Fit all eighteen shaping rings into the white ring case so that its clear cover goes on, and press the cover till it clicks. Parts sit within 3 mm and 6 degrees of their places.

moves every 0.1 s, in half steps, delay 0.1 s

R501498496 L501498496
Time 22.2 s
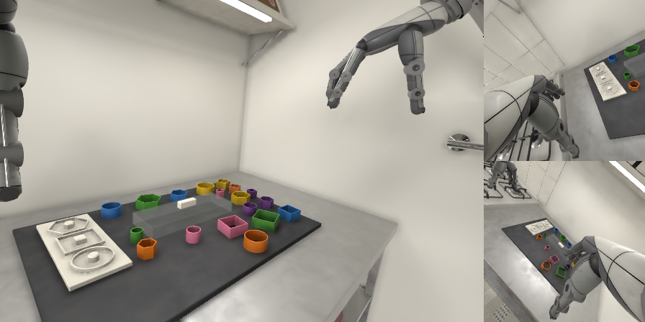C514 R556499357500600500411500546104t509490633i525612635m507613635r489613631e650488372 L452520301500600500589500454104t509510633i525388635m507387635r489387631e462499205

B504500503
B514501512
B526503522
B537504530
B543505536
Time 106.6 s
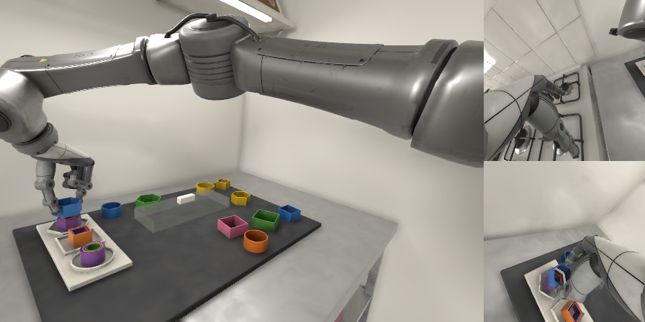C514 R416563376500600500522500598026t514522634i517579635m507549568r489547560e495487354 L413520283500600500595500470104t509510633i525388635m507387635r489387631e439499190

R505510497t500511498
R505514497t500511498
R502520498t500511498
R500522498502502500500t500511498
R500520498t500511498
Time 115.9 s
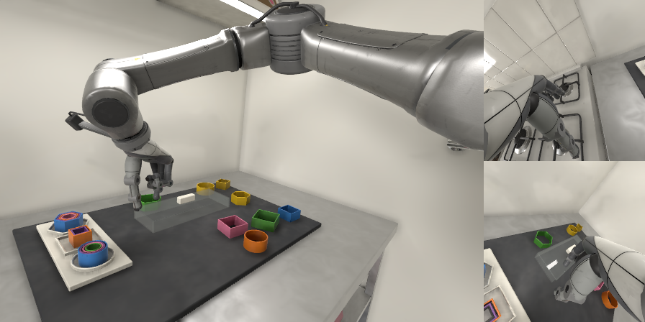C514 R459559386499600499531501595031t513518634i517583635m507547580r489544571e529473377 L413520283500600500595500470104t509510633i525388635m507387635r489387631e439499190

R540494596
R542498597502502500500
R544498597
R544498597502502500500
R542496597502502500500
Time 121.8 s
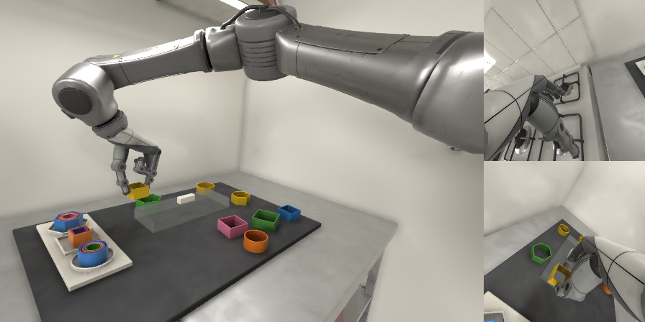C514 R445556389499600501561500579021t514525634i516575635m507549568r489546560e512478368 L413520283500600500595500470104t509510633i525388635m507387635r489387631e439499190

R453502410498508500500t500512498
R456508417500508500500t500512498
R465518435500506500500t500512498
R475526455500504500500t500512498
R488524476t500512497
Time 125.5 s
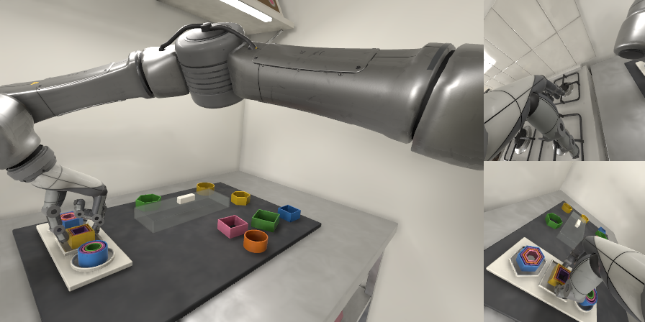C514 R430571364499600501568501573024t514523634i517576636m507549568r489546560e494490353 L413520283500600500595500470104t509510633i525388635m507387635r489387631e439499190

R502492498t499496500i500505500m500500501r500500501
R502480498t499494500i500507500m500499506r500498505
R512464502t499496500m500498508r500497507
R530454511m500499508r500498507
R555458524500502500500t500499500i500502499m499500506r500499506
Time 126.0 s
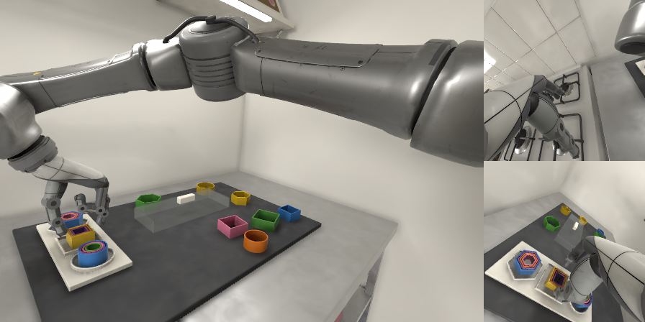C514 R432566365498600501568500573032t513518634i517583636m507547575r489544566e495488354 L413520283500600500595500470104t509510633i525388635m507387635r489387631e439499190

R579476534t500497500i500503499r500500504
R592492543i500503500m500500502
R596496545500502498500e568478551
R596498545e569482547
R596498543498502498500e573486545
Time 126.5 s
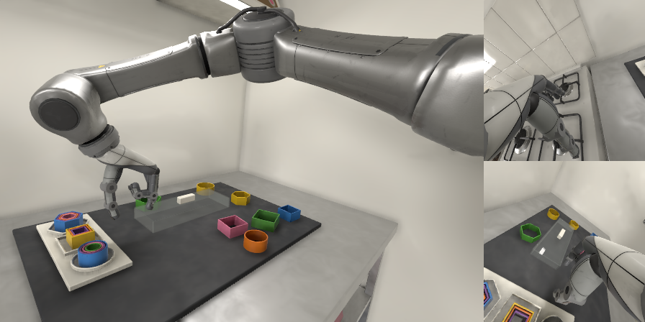C514 R456562377498600501569501572036t513515634i517587635m507547580r489543571e517477372 L413520283500600500595500470104t509510633i525388635m507387635r489387631e439499190

R598498544498504498500
R598498544
R596498543
R596498543500502498500
R596498543
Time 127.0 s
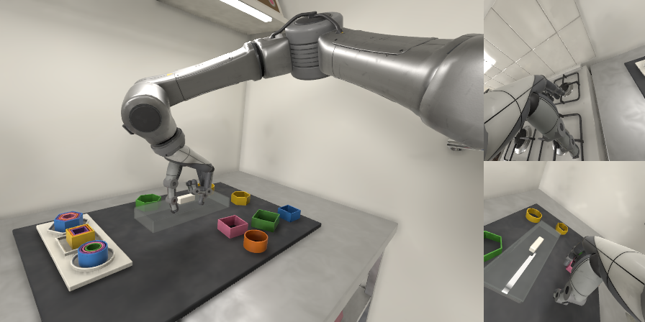C514 R480562388498600501570501571036t513515634i517587635m507547580r489543571e537474381 L413520283500600500595500470104t509510633i525388635m507387635r489387631e439499190

R596496543500502498500
R594496543
R594498543498502498500
R594498543500504498500
R596498541500504498500
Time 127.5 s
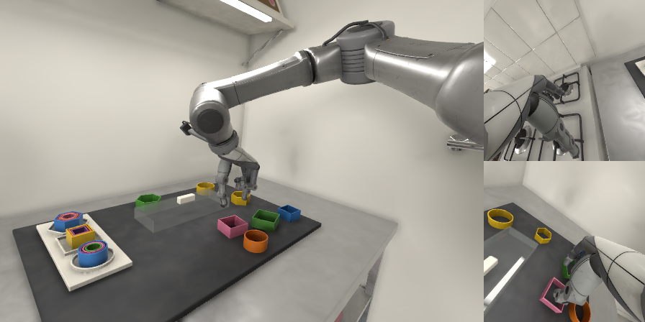C514 R506562400499600500571501570036t513515634i517587635m507547580r489543571e563474387 L413520283500600500595500470104t509510633i525388635m507387635r489387631e439499190

R596498541
R594498543
R592498543500502498500
R586502540
R576510532
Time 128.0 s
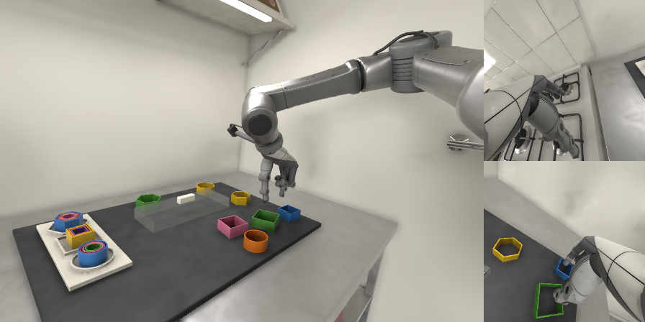C514 R532562413499600500573501569036t513515634i517587635m507547580r489543571e590477385 L413520283500600500595500470104t509510633i525388635m507387635r489387631e439499190

R557520524
R536522514502502500500
R517518505
R506512499
hold
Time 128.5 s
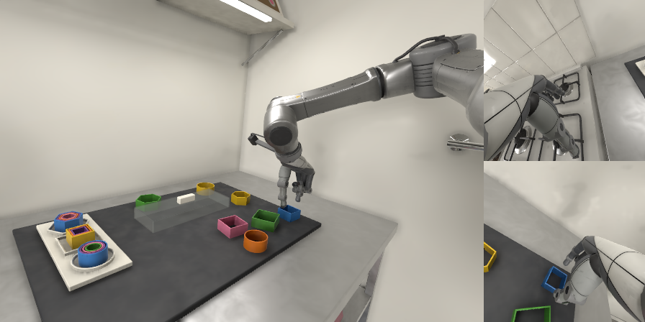C514 R543567418499600500573500568036t513515634i517587635m507547580r489543571e600478383 L413520283500600500595500470104t509510633i525388635m507387635r489387631e439499190

hold
hold
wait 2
R498496498
hold
hold
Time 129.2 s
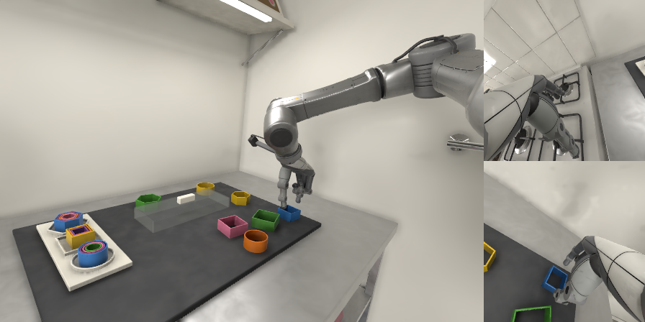C514 R543568418499600500573500568036t513515634i517587635m507547580r489543571e600478383 L413520283500600500595500470104t509510633i525388635m507387635r489387631e439499190

hold
R503506496
R505516495500500498500
R503522494
R501522496t500502500i499498500
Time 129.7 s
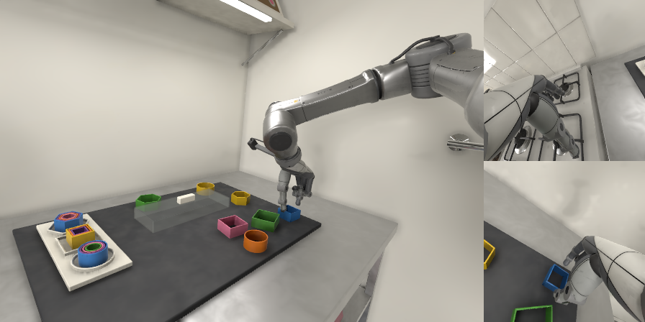C514 R543570417500600500573500568036t513515634i517587635m507547580r489543571e598478383 L413520283500600500595500470104t509510633i525388635m507387635r489387631e439499190

R502516498t501505500i500495500
R502510498i500495500
Ri500495500
Rt500502500i500495500
Rt500502501i500496500
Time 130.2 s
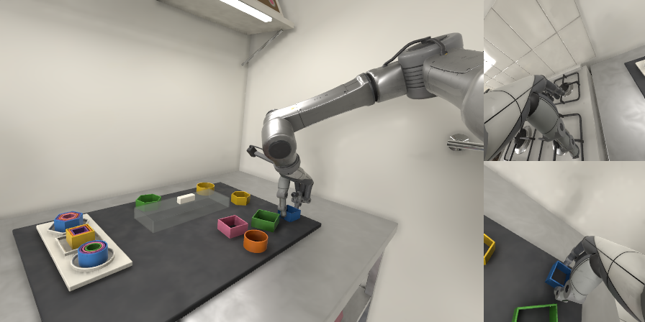C514 R543574417500600500573500568028t514520634i516581635m507547580r489543571e596478384 L413520283500600500595500470104t509510633i525388635m507387635r489387631e439499190

R500494498t500503501
R500484498t500502500i500497500
R499470496t500506499i501492499m500500498r500500498
R490448490t500510498i501488498m500500496r500500497
R474432483t500510498r500500497
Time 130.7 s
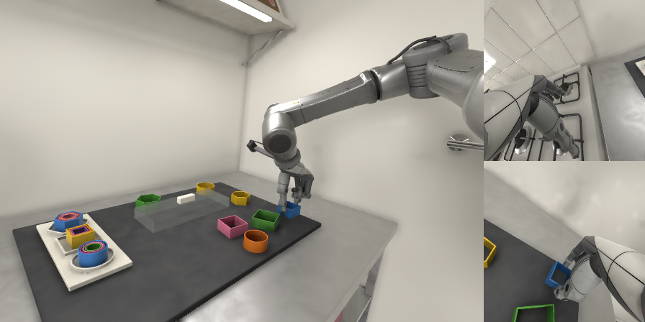C514 R542570417500600500573500568026t514520634i517578636m507547578r489544570e597478383 L413520283500600500595500470104t509510633i525388635m507387635r489387631e439499190

R446442472500498500500t501513498i501487498m500500497r500500497
R420462460t501513498m500500497r500500497
R406482455498498500500t501513498i501487497m500500497r500500497e408482516
R405494453498498500500t501512498i501488497m500500497r500501497e398480513
R407494453500498500500t500510499i501490498m500500497r500501497
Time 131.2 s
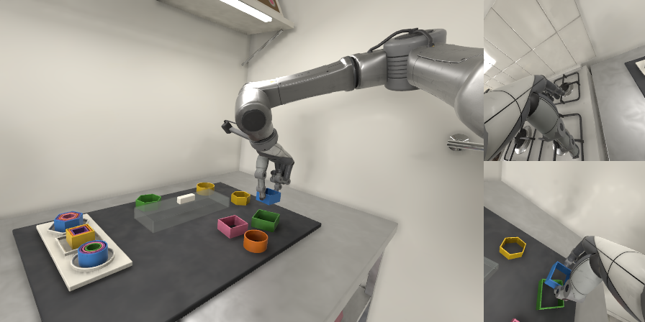C514 R523559408500600500572500569025t514521634i516577636m507547573r489544565e587476385 L413520283500600500595500470104t509510633i525388635m507387635r489387631e439499190

R409498452500498500500t500510498m500500497r500501497
R407498451t501513498i502489498m500500497
R407496451500498502500t501513498m500501498r500501498
R407498451t500513498r500502499
R407498451500498502500t501513498i501488498m500501499
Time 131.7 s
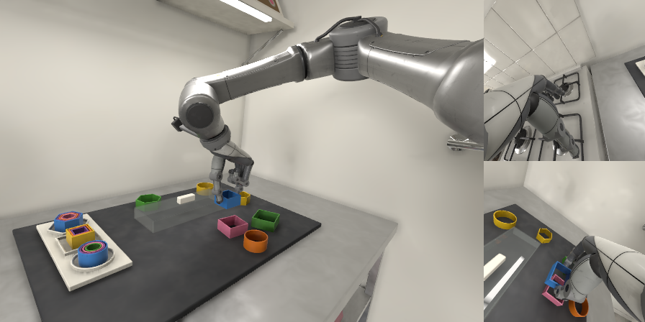C514 R495559394500600500571500570026t514521634i517577636m507548568r489546560e553473385 L413520283500600500595500470104t509510633i525388635m507387635r489387631e439499190

R407498453500496500500t501513498m500501499
R407496453t501513498
R409496452500498502500t501512498e405504465
R409498452t501510499i501489498
R407498453502498502500t501509499i501490498
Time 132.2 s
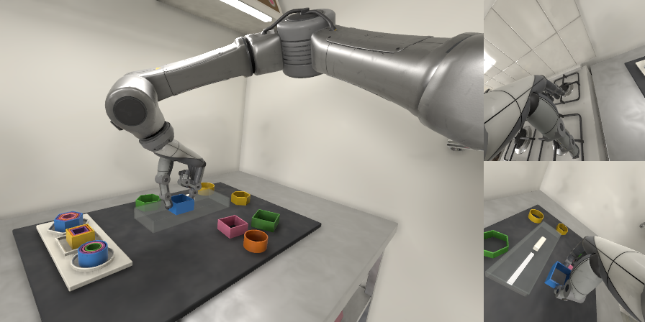C514 R471559383501600500570500571026t514521634i516577636m507549568r489547560e532474379 L413520283500600500595500470104t509510633i525388635m507387635r489387631e439499190

R407498453502496502500t501509499i501491498
R407498451500496502500t501508499i501492499m500500501
R409498452t500508499r500499501
R413498454t501510498i501491498
R418500457502498502500t500509498i500492498
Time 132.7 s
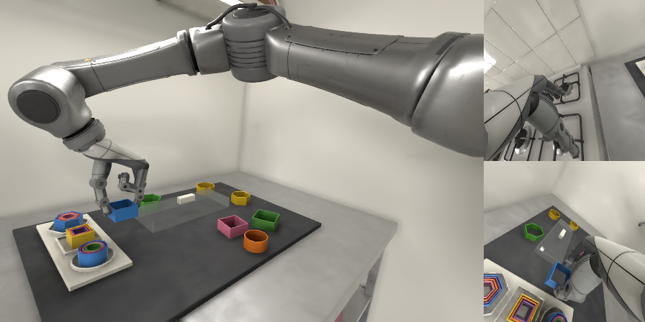C514 R445559371501600499569500573027t514520634i517577636m507549568r489546561e509479366 L413520283500600500595500470104t509510633i525388635m507387635r489387631e439499190

R433506466502496502500t500507499i500493499m500499501
R450510475t501510498i501490498
R472512485t501513498i502488497
R491512494t501513498i502487497m500501499r500501499
R500508498t500513498
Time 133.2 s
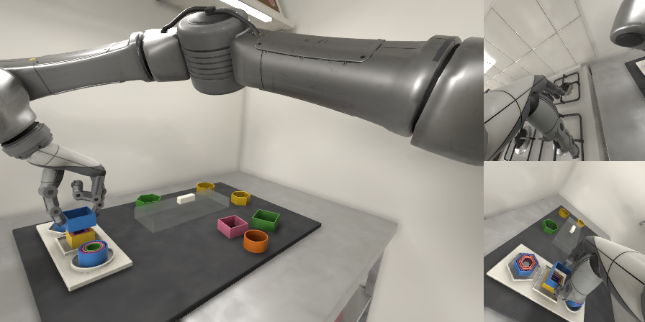C514 R430563363501600500568500574026t514521634i516577635m507548569r489546561e494486353 L413520283500600500595500470104t509510633i525388635m507387635r489387631e439499190

Rt500513498i501488498
R502498498t501513498
Rt500513498
Rt501513498
R504500501502502502500t501513498
R506506501t501513498m500500499
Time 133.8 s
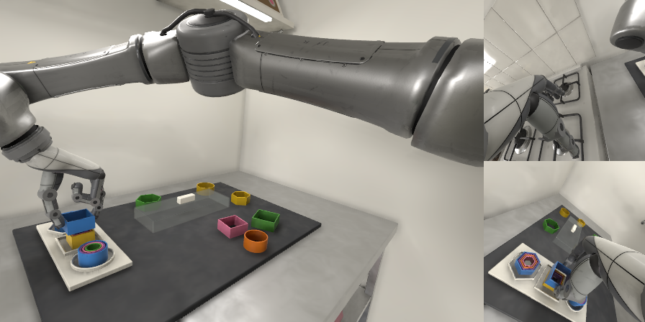C514 R430563363500600500568500574026t514521634i516577636m507549568r489547560e494486353 L413520283500600500595500470104t509510633i525388635m507387635r489387631e439499190

R504510499t500513498
R502512498t500513498
R502518498500502500500t500513498
R503522496t500513498
R503520496t500513498
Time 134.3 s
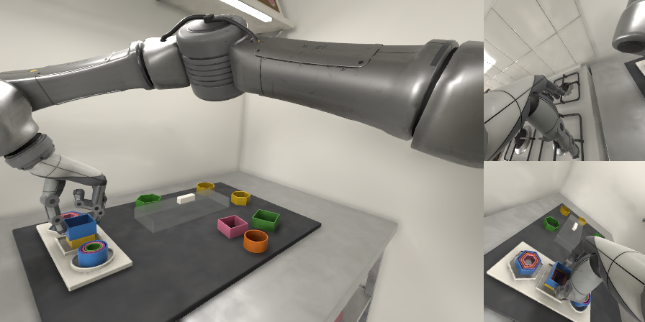C514 R430567364499600501569500573026t514521634i516577636m507549567r489547560e494488353 L413520283500600500595500470104t509510633i525388635m507387635r489387631e439499190

R502516498t500513498
Rt500512498
R503500496t500512498
Rt500513498
Rt500513498
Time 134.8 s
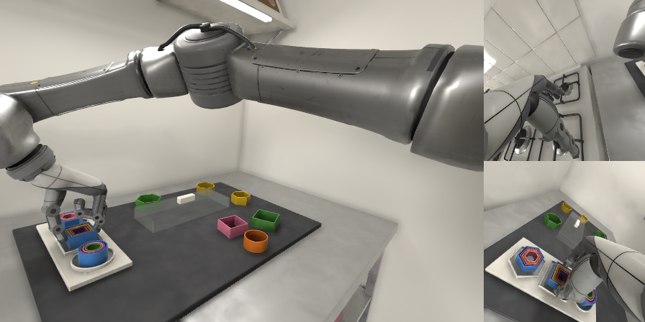C514 R430571364499600501569500572026t514521634i516577636m507549567r489547560e493490353 L413520283500600500595500470104t509510633i525388635m507387635r489387631e439499190

Rt500510498i501490498
R502498498t500503500i500497500
R502500498t500499500i500501500
hold
Rt500499500i500501500
hold
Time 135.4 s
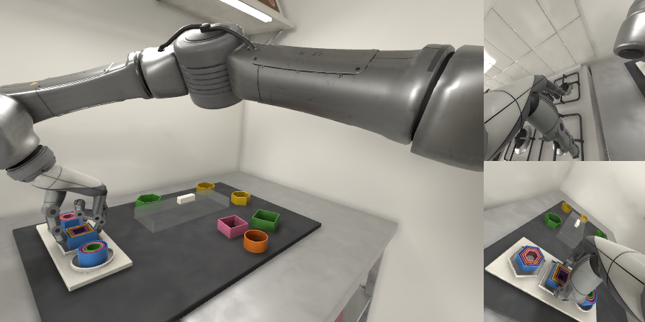C514 R430571364499600500569500572029t513519634i516580636m507549567r489547560e493491353 L413520283500600500595500470104t509510633i525388635m507387635r489387631e439499190

R502496498t499497500i500503500
R502486498t499494500i500507500m500499504r500499503
R504472499i500508500m500498507r500499506
R520458500t499497500i500505500m500498508r500499506
R542452503t500501500i500500499m500500507r500499505
R571464510500502500500t500499500i501502500m500500505r500498504
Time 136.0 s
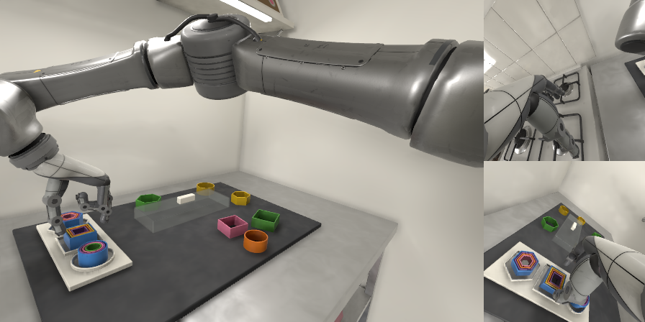C514 R435563364499600501569500573038t512513634i516587636m507547576r489545567e498484357 L413520283500600500595500470104t509510633i525388635m507387635r489387631e439499190

R593484514t500498500i501503500m500500503r500498504
R603494516498504498500i500503500m500500502e566472552
R605498516498504498500
R603498514
R603498514500502498500
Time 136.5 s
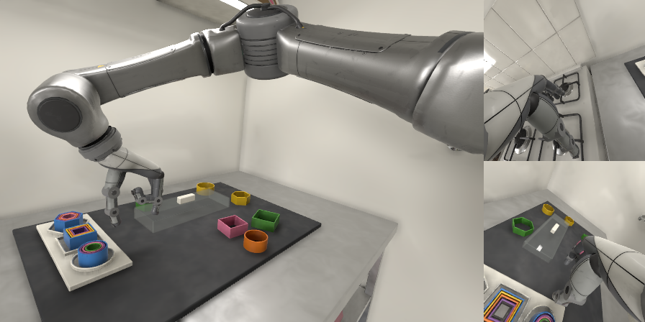C514 R461562369498600501570501571041t512512634i516590635m507547580r489543571e518476372 L413520283500600500595500470104t509510633i525388635m507387635r489387631e439499190

R603498514498504498500
R603498514
R605498514501504496500
R605498514501504496500
R603498514e579494522
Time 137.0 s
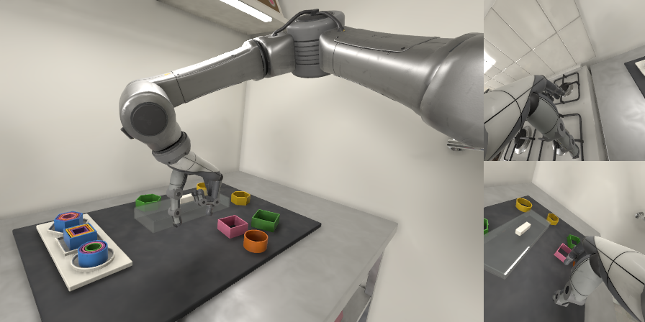C514 R489561373499600501572500570041t512512634i516590635m507547580r489543571e542473382 L413520283500600500595500470104t509510633i525388635m507387635r489387631e439499190

R603500514498502498500e584494519
R597502515498504498500
R591508514
R574516509
R550520505
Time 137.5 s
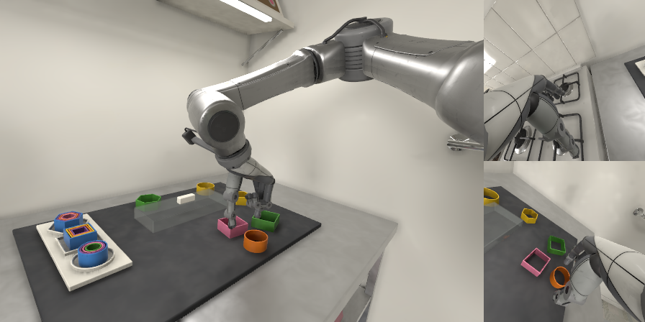C514 R514564377499600500573501568041t512512634i516590635m507547580r489543571e564474386 L413520283500600500595500470104t509510633i525388635m507387635r489387631e439499190

R526520503
R511516498
R505508497
hold
R502498498
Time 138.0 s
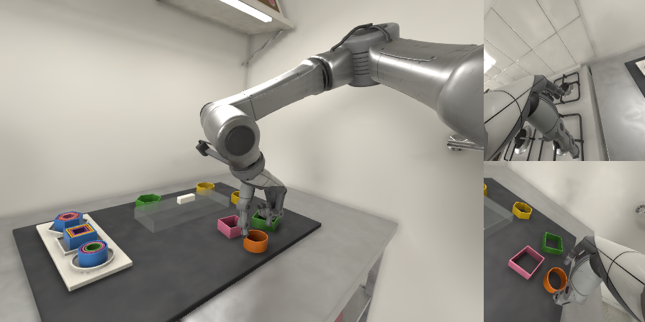C514 R517568377500600500573500568041t512512634i516590635m507547580r489543571e566475387 L413520283500600500595500470104t509510633i525388635m507387635r489387631e439499190

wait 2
R502506498
R503514496502502500500
R503522496
R503524496i500498500
R502518498t501504500i500495500
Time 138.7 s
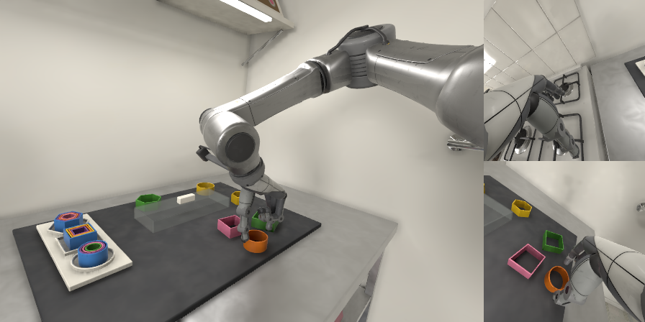C514 R517572377500600501574500568041t512512634i516590635m507547580r489543571e564477387 L413520283500600500595500470104t509510633i525388635m507387635r489387631e439499190

R502510498t501507500i500495500
Rt501508500i500495500
R501498496500500500500t500501500i500495500
Rt500501500
R500496498t499500500i500498500
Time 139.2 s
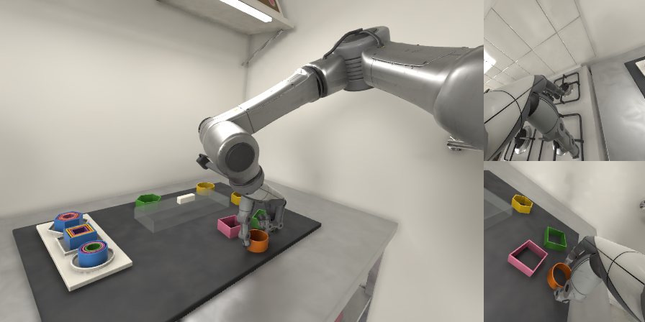C514 R517574377500600500574500567032t513518634i516584635m507547580r489543571e563477387 L413520283500600500595500470104t509510633i525388635m507387635r489387631e439499190

R500486498t500506499i501495499m500500498r500501498
R498470498t500510499i501491499m500500496r500500497
R489448492t500510499i501491499r500500497
R474434487t501512498i501488498m500500497r500500497e489476492
R443442478t501512498m500500497r500500497
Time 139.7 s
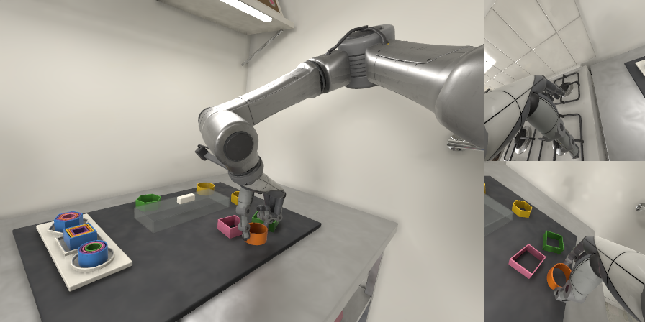C514 R516568377500600500574500567030t513518634i517581635m507547577r489543568e565475387 L413520283500600500595500470104t509510633i525388635m507387635r489387631e439499190

R416462467t501512498m500500497r500500497
R405484463t501512498m500500497r500501497
R403494463t501512498m500500497r500501497
R405498463t501512498m500500497r500501497
R405498463t501512498m500500497r500501497e399504464
